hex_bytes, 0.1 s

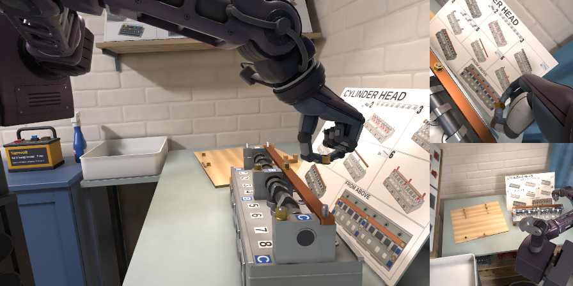R 153 121 385, 0 100 1, 97 0 26, 3, tips 15 27 90, 15 48 92, 6 37 53, -9 35 48, -18 35 43. Base. Camera 294, -1 21 98, 100 5 0

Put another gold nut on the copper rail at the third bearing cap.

800800800800800800FFF8008008008008008008008008008008008008008008007DE7E97A5
